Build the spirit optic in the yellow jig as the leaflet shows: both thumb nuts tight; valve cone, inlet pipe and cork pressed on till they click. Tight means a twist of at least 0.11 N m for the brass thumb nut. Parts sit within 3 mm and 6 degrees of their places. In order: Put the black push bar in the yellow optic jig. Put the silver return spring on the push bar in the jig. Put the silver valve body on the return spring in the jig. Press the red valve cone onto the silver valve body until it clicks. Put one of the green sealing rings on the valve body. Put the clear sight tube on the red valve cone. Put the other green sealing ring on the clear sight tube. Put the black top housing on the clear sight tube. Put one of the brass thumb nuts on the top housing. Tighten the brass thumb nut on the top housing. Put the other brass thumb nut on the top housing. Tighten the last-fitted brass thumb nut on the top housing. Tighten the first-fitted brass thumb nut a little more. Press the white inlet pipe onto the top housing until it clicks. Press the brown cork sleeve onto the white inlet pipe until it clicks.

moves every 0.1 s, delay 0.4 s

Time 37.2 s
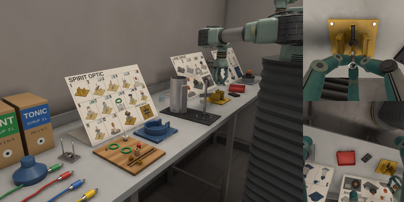C518 R698518620500600500418500443142t500418647i571541647m429541647e758446584 L605582594499600500518501598010t500512646i512493646m489494646e569511534

hold
hold
L499498497
L498499497
Li489507493m511504494
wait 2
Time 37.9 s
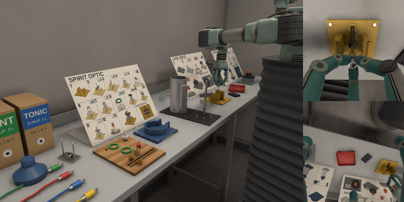C518 R698518620500600500418500443142t500418647i571541647m429541647e758446584 L605582594499600500518500598010t500512646i512493646m489494646e569512534

L500500498499500501500
L500502499498500503500
L501505499497500504500
L501507499497500504500
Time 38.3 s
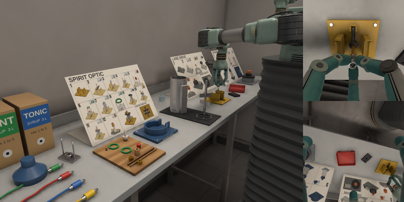C518 R698518620500600500418500443142t500418647i571541647m429541647e758446584 L605582593499600500518500598010t500512646i512494646m489493646e569512534

L500510499
L500512498
L500516498
L500518498
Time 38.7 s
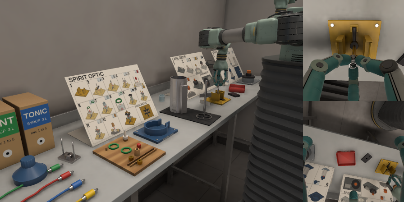C518 R698518620500600500418500443142t500418647i571541647m429541647e758446584 L605583593496600497518503598010t500512646i512494646m489493646e572511536

L500520498e507517502
L500520498e506518500
L500517499e506516500
L500512499
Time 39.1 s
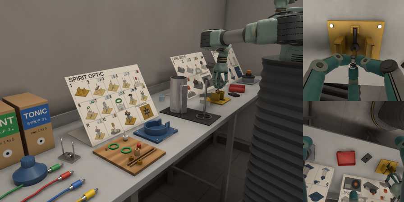C518 R698518620500600500418500443142t500418647i571541647m429541647e758446584 L605589593495600496518505598010t500512646i512494646m489493646e573515536

L500506498
hold
hold
Li489505495m511505495
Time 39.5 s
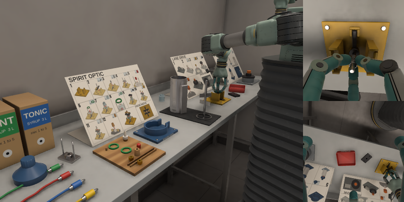C518 R698518620500600500418500443142t500418647i571541647m429541647e758446584 L605596594495600496518505598010t500512646i512494646m489493646e575520536

hold
Lt500495498i492504496m508504496
Lt500498499i497502498m503501498
Lt500501500i501500500m499500500
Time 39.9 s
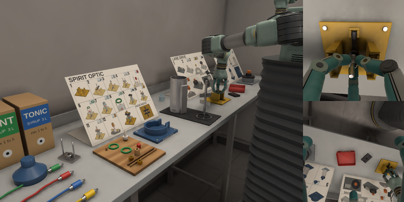C518 R698518620500600500418500443142t500418647i571541647m429541647e758446584 L605597593495600496518505598010t500512646i512494646m489493646e575521536

Lt500502500i502499500m498499500
Lt500504500i503499500m498498500
Lt500504500i503498500m497498500
Lt500504500
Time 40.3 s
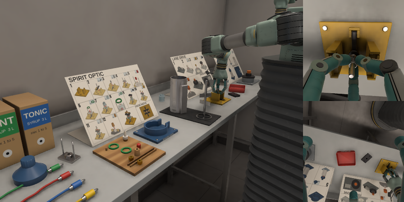C518 R698518620500600500418500443142t500418647i571541647m429541647e758446584 L605597593495600496518505598011t500513646i512493646m488493646e575521536

Lt500503500m497498500
Lt500503500i501499500m498499500
L500499499
L500497499t500503501
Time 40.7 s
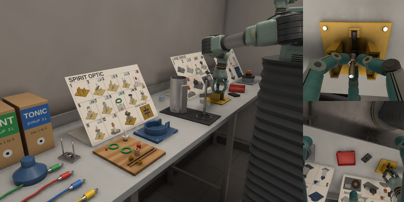C518 R698518620500600500418500443142t500418647i571541647m429541647e758446584 L605597593495600496518505598018t500517646i515492646m486492647e575521536

L500488499501501499500
L500477499502501497500
L499464498503500496500t500502501
L499456498503500495500t500501500
L499451498t500499500
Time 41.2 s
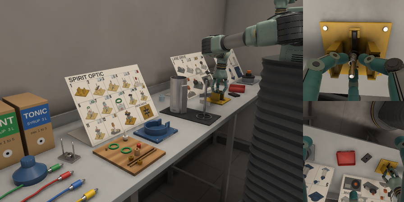C518 R698518620500600500418500443142t500418647i571541647m429541647e758446584 L605596593495600496518505598022t500519646i517491646m483490647e574520536

L500449498501500498500t500499500
L500449498
L500449498
L500449498
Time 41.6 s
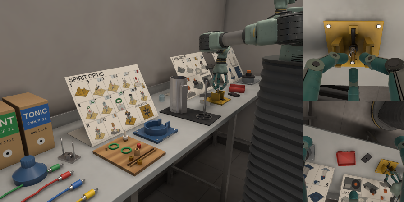C518 R698518620500600500418500443142t500418647i571541647m429541647e758446584 L605585594499600499518501598023t500521647i517490646m483490647e569512534

L500449498
L500449498
L500450498e504472501
L500456498
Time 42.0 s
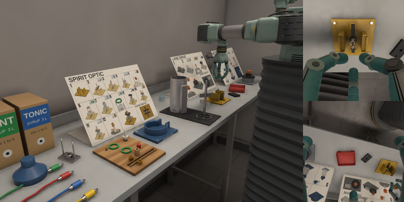C518 R698518620500600500418500443142t500418647i571541647m429541647e758446584 L605567594500600500518500598023t500520647i517490646m483490647e568500534

L500464498
L500477498
hold
hold
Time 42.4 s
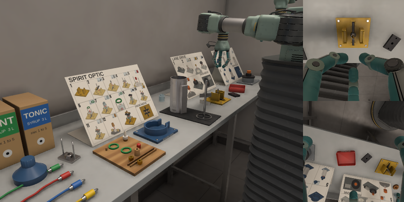C518 R698518620500600500418500443142t500418647i571541647m429541647e758446584 L605548593500600500518500598023t500520647i517490646m483490647e568490533

hold
hold
B499506500
B499517500
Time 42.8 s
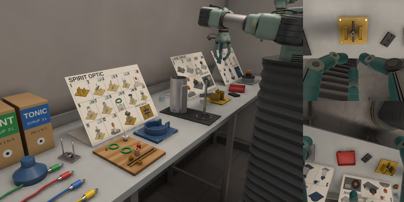C518 R698518620500600500418500443142t500418647i571541647m429541647e758446584 L605542593500600500518500598023t500520647i517490646m483490647e568486533

B498529500
B497540500
B495550500
B495558500
B495563500
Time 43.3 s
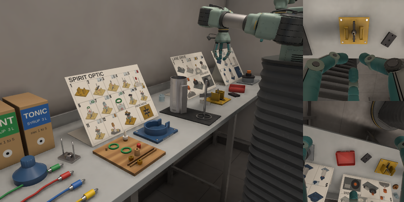C518 R695519617499600499418499443142t500418647i571541647m429541647e753446580 L602542590500600499518501598023t500520647i517490646m483490647e563486528

B494565500
L503499501 B494565500
B495563501
B495558501
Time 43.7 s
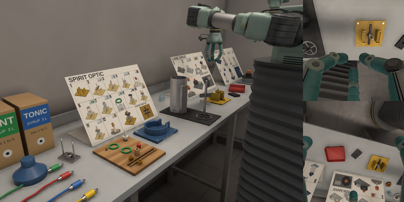C518 R674518600500600500418500443142t500418647i571541647m429541647e734446564 L581542574500600500518500598023t500520647i517490646m483490647e544486513

B495551500
B496543500
B498533500
B499521500
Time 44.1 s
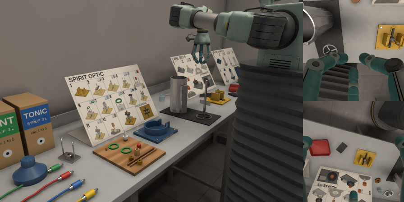C518 R656518585500600500418500443142t500418647i571541647m429541647e714446547 L563542559500600500518500598023t500520647i517490646m483490647e524486497

hold
hold
hold
hold
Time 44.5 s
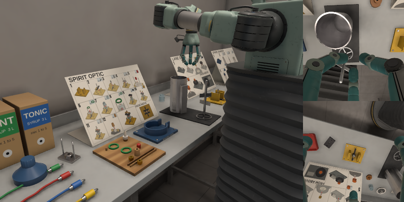C518 R642517573500600500418500443142t500418647i571541647m429541647e702446538 L549542547501600500518500598023t500520647i517490646m483490647e513486487

hold
hold
hold
hold
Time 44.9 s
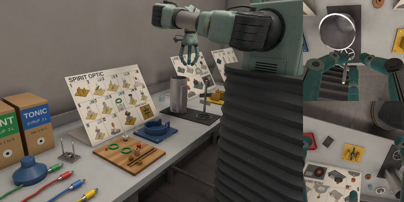C518 R643518575500600499418499443142t500418647i571541647m429541647e702446538 L550542548500600499518501598023t500520647i517490646m483490647e513486487

hold
hold
hold
hold
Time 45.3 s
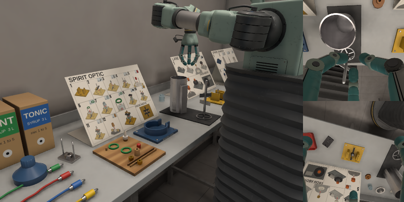C518 R641518574500600500418500443142t500418647i571541647m429541647e702446538 L548542547500600500518500598023t500520647i517490646m483490647e512486487

hold
Lt500503501i503498501m497498501
L500499498t500518505i516491505m484491505
Lt500538505i535480505m465480505
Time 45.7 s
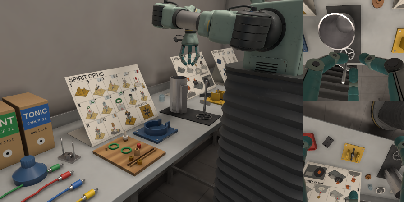C518 R643518574500600500418500443142t500418647i571541647m429541647e702446538 L550542548500600500518500598023t500520647i517490646m483490647e513486487

R501499499 Lt500550500i546473500m454473500
Lt500543496i541476495m459477495
Lt500527495
Lt500515496
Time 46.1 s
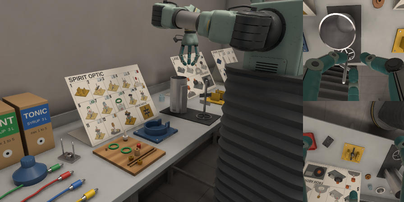C518 R642518574500600500418500443142t500418647i571541647m429541647e702446538 L549542547500600500518500598041t500529650i524486650m475486650e513486487

hold
Lt500503499
L497499495t500490500i494504500m506503500
L490501489500498500500t500486500i489506500m511506500
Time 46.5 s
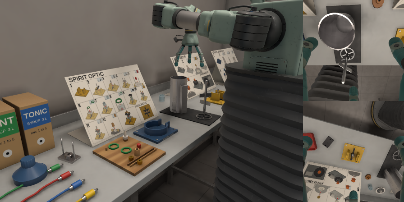C518 R642518574500600500418500443142t500418647i571541647m429541647e702446538 L549542548500600500518500598142t500580647i570460647m430460647e513486487

L480504478501496500500i489506500
L467508466501494500500t500491500i490506500m510505500
L456510455500492500500t500494500i490506500m510505500
L449512448500491500500t500495500i490506500m510506500
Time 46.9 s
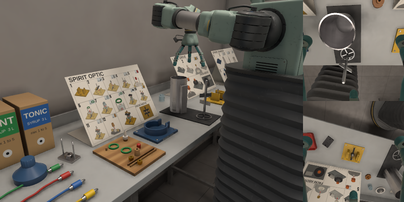C518 R642518574500600500418500443142t500418647i571541647m429541647e702446538 L549542547500600500518500598140t500578647i568461647m432461647e511486486

L446513445500491500500t500495500i490506500m510506500
L445514444500491500500t500493500i490506500m510506500
L445514444499490500500t500492500i490506500m510506500
L445514444499490500500t500492500i490506498m510506499
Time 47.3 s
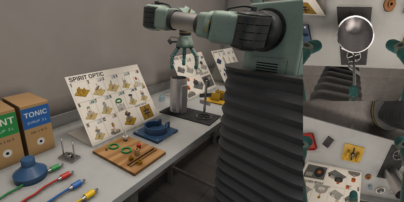C518 R642518574500600500418500443142t500418647i571541647m429541647e702446538 L537545536500600500510500599112t500566647i554469647m445468647e498489472

L445514444499490500500t500492500i490506494m510506495
L445514444500490500500t500491500i490506491m510506491
L445513444500490500500t500491500i489507488m512507487
L445513444500490500500t500489495i491505491m510506490
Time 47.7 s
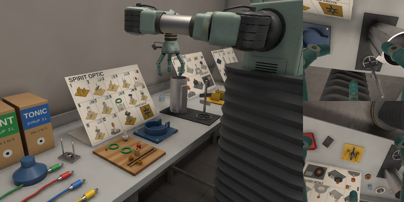C518 R642518574500600500418500443142t500418647i571541647m429541647e702446538 L517551517500600501499499600088t500558647i543475647m457475647e484492450

L445513444499490500500t500488491i497502494m503502494
L445514444499490500500t500488488i497501498m503501498
L445514444500490500500t500488490
L446514444500490500500t500491497i494503498m506503498
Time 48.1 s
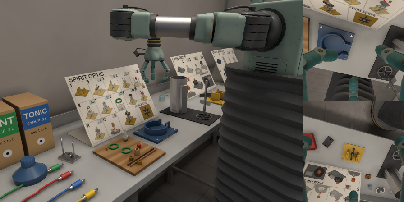C518 R642518574500600500418500443142t500418647i571541647m429541647e702446538 L498556497500600501486499599060t500547647i529484636m471483636e478496426

L446513445500490501500t500504504i499501500m501501500
R501499499 L446513445500490501500t500503502
L445513445500490501500t500500497
L445513444500490500500t500495495
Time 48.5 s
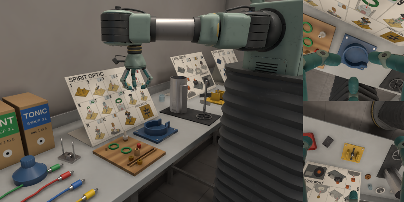C518 R642518574500600500418500443142t500418647i571541647m429541647e702446538 L478561478501600501474500597044t500531634i525485632m475485632e478498405

L446513445500490501500i495503498m505503498
L446513445499490501500t500491496i487507493m513507493
L447514446499491501500t500498499i500499500m500499500
L448515447500491501500i505497502m495497502
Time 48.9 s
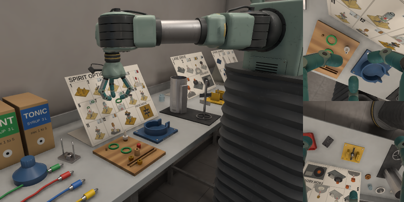C518 R642518574500600500418500443142t500418647i571541647m429541647e702446538 L456567457501600501461500592042t500531634i524486632m476486632e481500391

L453520452500492501500t500503501
L463528462500493501500t500502501
L475535473500495501500
L487535485
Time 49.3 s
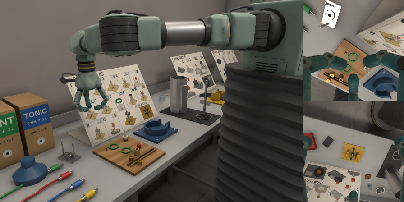C518 R642518574500600500418500443142t500418647i571541647m429541647e702446538 L439572440501600500452500588029t500526631i518489629m482489630e483502386

L495528493
L500516498
hold
hold
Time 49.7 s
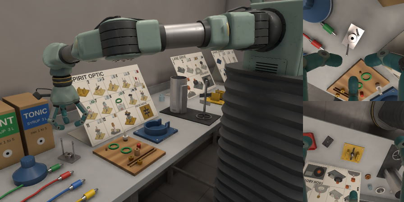C518 R642518574500600500418500443142t500418647i571541647m429541647e702446538 L426582427501600501445500584041t500528633i525486632m475486632e482506389

hold
hold
hold
hold
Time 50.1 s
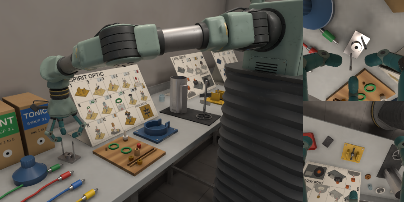C518 R642518574500600500418500443142t500418647i571541647m429541647e702446538 L425589426500600501445499583041t500529633i525486632m475486632e482508390

L502498501
hold
L503498501
hold
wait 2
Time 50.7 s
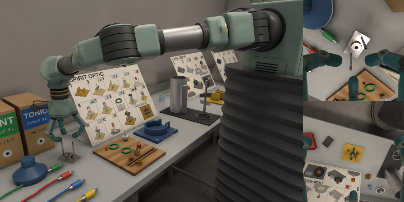C518 R642518574500600500418500443142t500418647i571541647m429541647e702446538 L425589427500600501445499583041t500529633i525486632m475486632e482508390

L499507502499499500500
L497516504
L498524504
L499527502500500500500
L501529500
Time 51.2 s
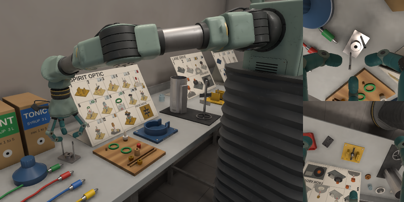C518 R642518574500600500418500443142t500418647i571541647m429541647e702446538 L425589427500600501445499583041t500529633i525486632m475486632e482508390

L502530499
L502528499
L501525499
L501516500
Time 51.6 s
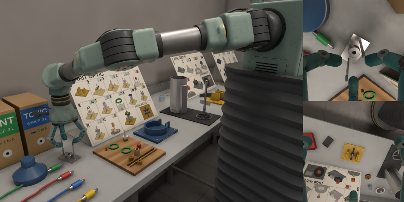C518 R642518574500600500418500443142t500418647i571541647m429541647e702446538 L424597428500600500444500583041t500529633i525486632m475486632e481513396

hold
hold
hold
L502498499
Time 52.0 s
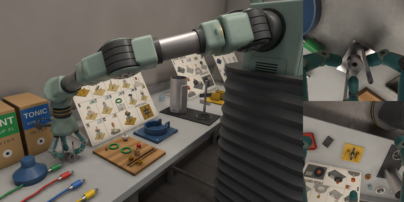C518 R642518574500600500418500443142t500418647i571541647m429541647e702446538 L424608428500600500444500583041t500529633i525486632m475486632e481518400

hold
Lt500494500i496502500m504502500
hold
Lm504502500
Lt500497500i496502500m504503500
